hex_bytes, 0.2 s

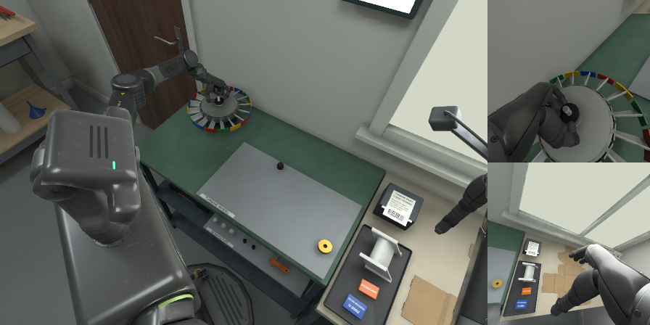R 346 402 202, 0 100 0, 87 0 50, 96, tips 15 -12 123, 21 106 124, 4 106 125, -13 107 122, -28 104 102. L -121 841 956, 7 95 -32, -89 -9 -45, 23, tips 16 -21 106, 16 -73 108, 6 -46 63, -10 -43 56, -22 -42 51. Base. Camera 943, -1 80 59, 100 1 0

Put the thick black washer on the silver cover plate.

8008008008008008000008008008008008008008008008008008008008008008007FF8007F88018047FABEF8058348068007CB807800800800800800800800800800800800800
